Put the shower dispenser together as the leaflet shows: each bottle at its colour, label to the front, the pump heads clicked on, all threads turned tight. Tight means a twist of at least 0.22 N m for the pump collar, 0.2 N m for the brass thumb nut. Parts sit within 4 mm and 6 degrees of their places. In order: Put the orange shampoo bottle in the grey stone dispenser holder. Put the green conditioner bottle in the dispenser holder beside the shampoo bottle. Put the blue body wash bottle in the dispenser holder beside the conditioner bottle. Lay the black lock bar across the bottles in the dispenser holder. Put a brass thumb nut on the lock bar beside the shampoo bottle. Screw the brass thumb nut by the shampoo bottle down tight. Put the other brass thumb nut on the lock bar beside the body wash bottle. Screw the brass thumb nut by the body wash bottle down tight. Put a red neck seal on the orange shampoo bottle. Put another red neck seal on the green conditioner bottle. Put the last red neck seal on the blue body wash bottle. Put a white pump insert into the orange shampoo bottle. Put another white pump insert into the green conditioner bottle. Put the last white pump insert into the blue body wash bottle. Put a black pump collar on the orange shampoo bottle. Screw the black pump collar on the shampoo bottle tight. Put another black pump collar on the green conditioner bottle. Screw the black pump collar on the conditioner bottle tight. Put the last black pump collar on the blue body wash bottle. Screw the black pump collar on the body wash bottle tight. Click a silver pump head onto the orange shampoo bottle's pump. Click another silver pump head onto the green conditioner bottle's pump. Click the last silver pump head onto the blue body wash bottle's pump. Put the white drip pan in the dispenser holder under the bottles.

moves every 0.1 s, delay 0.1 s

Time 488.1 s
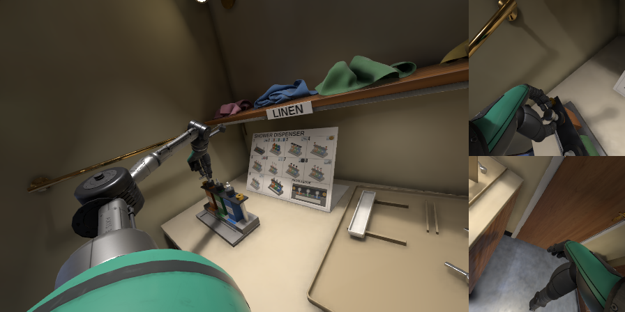C516 R592587208500600500592500540096t515488623i521606624m504606625r487607622l472604602e554583127 L451562427499600499560500420030t515476624i523431625m506431625r490460563l479460558e427527333 E567509

L500498500t500503500i500497500m500497500r500500502
L501489499500501500500r500500502
L505481496500502500500l500500501
L518482488500505500500
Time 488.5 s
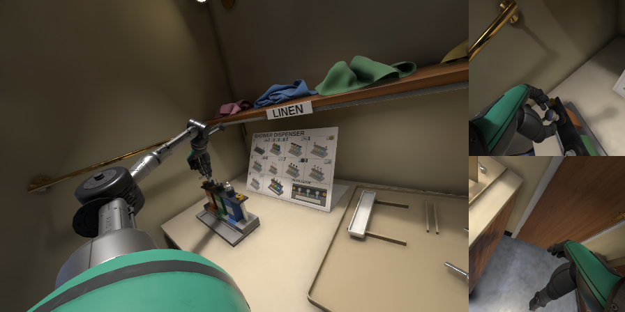C516 R592587208500600500592500540096t515488623i521606624m504606625r487607622l472604602e554583127 L452558427500600499559500420035t515478624i523428625m506428625r490460566l479461559e427527333 E567509

L532489479500508500500
L545499472501512500500
L552507467500514500500
L556513464500517500500
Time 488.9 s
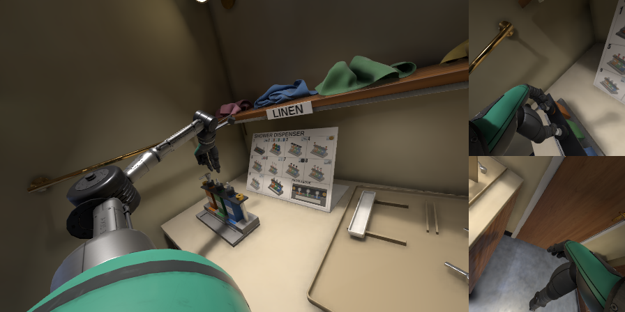C516 R592587208500600500592500540096t515488623i521606624m504606625r487607622l472604602e554583127 L468557417499600500547501412035t515479624i523428625m506428625r490460566l478461560e425526331 E567509

L556514464500519500500
L556514464499521500500
L556514465499522500500
L556514465499523499500
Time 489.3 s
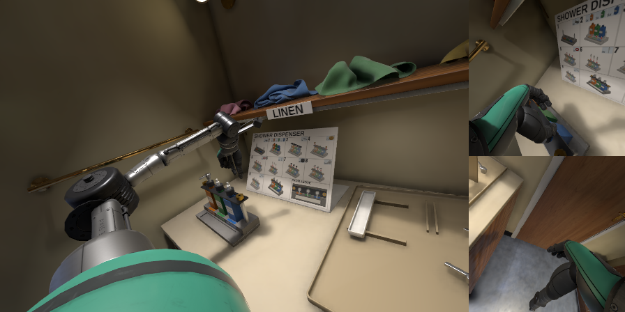C516 R592587208500600500592500540096t515488623i521606624m504606625r487607622l472604602e554583127 L494564401498600501517501401035t515479624i523428625m506428625r490460566l478461560e426527331 E567509

L556514465500523499500
L556513464500524499500
L556513464500525500500
L556513465499526500500
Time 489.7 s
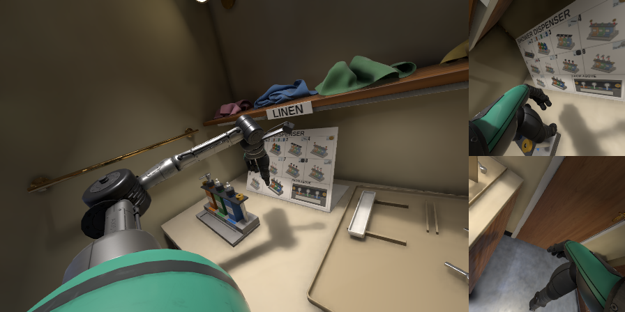C516 R592587208500600500592500540096t515488623i521606624m504606625r487607622l472604602e554583127 L514568388499600501487501401035t515479624i523428625m506428625r490460566l478461560e431531336 E567509

L556513465499526499500
L556512465500525499500
L556512465500525499500
L556513465500525499500
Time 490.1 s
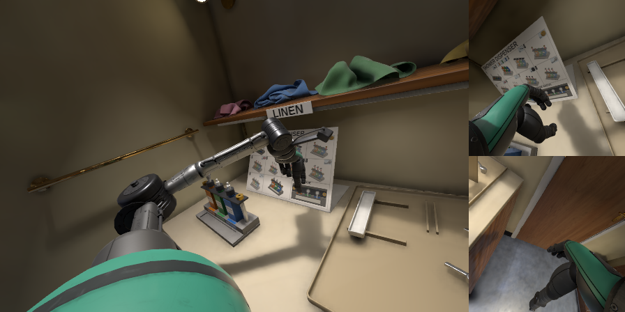C516 R592587208500600500592500540096t515488623i521606624m504606625r487607622l472604602e554583127 L537574374499600501453500412035t515479624i523428625m506428625r490460566l478461560e442541342 E567509

L556513465500525499500
L556512465500524499500e543529508
L556512465500524499500e546527504
L556512465500523499500
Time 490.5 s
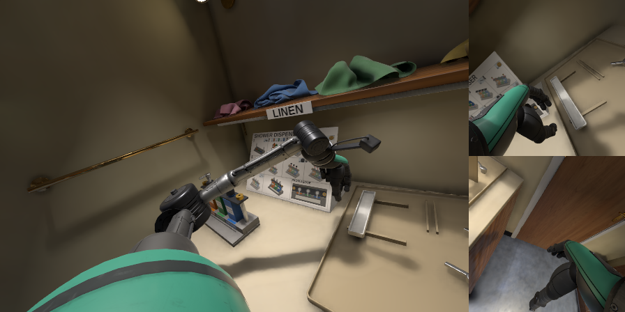C516 R592587208500600500592500540096t515488623i521606624m504606625r487607622l472604602e554583127 L563580358499600500423500436035t515479624i523428625m506428625r490460566l478461560e460554346 E567509

L555513464500521499500
L555513464500519499500
L555513464500518499500
L555515465500517499500
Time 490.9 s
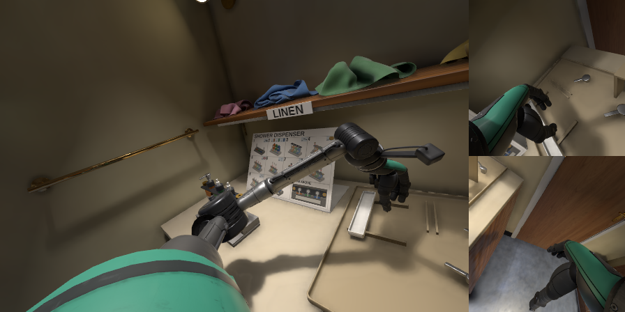C516 R592587208500600500592500540096t515488623i521606624m504606625r487607622l472604602e554583127 L583585345499600500410500457035t515479624i523428625m506428625r490460566l478461560e481563343 E567509

L555516466500515499500
L553518468500512499500e546506481
L549519471500508499500
L538518479
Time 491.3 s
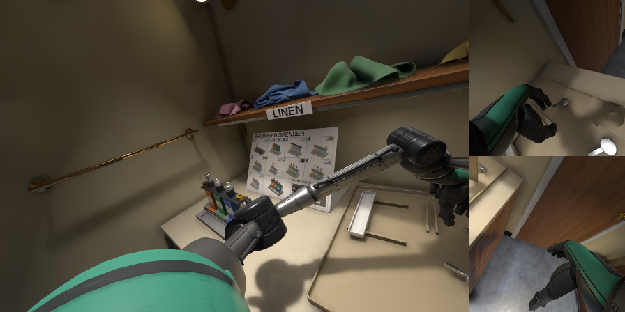C516 R592587208500600500592500540096t515488623i521606624m504606625r487607622l472604602e554583127 L604592331499600500404499474035t515479624i523428625m506428625r490460566l478461560e500566335 E567509

L526514486500501499500
L512508494
hold
hold
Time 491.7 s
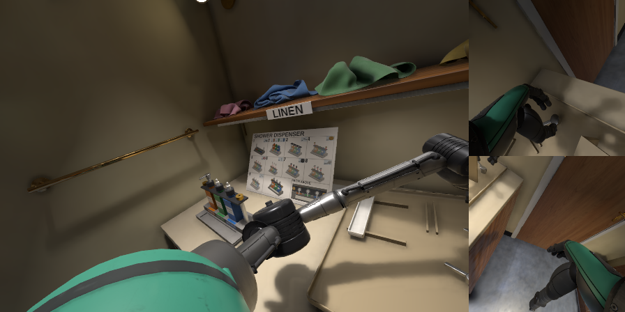C516 R592587208500600500592500540096t515488623i521606624m504606625r487607622l472604602e554583127 L611596327500600500403500475035t515479624i523428625m506428625r490460566l478461560e506567331 E567509

L499500501
hold
hold
L499509502500499500500
L499518503
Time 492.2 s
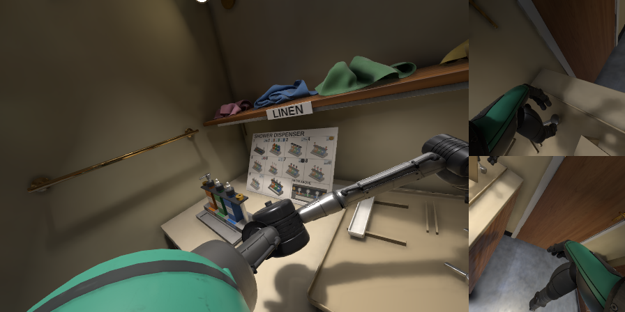C516 R592587208500600500592500540096t515488623i521606624m504606625r487607622l472604602e554583127 L611596328500600500403500475035t515479624i523428625m506428625r490460566l478461560e505568331 E567509

L499522503
L499517502
L499510501
hold
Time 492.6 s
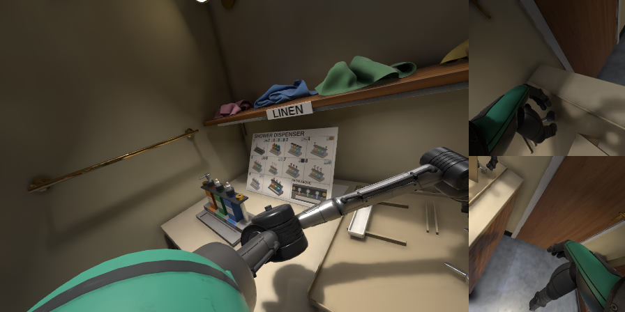C516 R592587208500600500592500540096t515488623i521606624m504606625r487607622l472604602e554583127 L611604329500600500403500474035t515479624i523428625m506428625r490460566l478461560e504571331 E567509

hold
Lt500497500i500502500m500502500
L500500499t500492500i500507500m500508500
Lt500488500i500511500m500511500
Lt500490500i500511500m500510500
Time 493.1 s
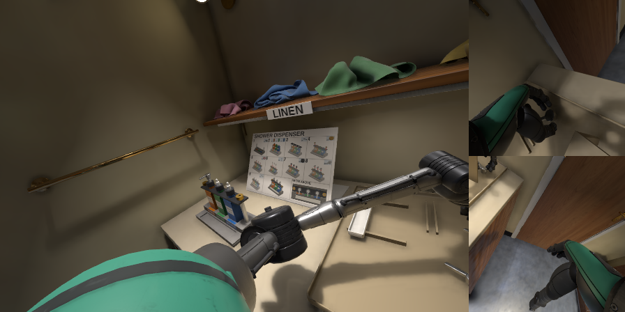C516 R592587208500600500592500540096t515488623i521606624m504606625r487607622l472604602e554583127 L611604329500600500403500474026t515474624i524433625m506433625r490460566l478461560e504571331 E567509

Lt501495499i500502499m500502499r500500499l500500499
Lt502484495i499504498m499505497r500500497l500500497
Lt503474489i498508496m499510494l501500497
Lt502475490i498511496m499512494r500500497
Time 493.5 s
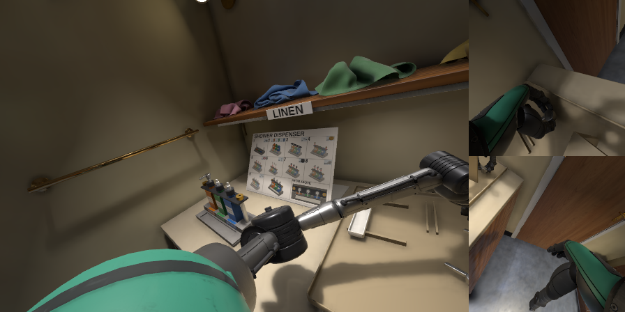C516 R592587208500600500592500540096t515488623i521606624m504606625r487607622l472604602e554583127 L611604328500600500403500474018t516469624i524436625m506436625r490460564l478461558e504571331 E567509

Lt501483494i499510497m500511496r500500497l501499498
Lt500485495l501500498
Lr500500497l500500498
Lt501483495i498509498r500500497l500500498
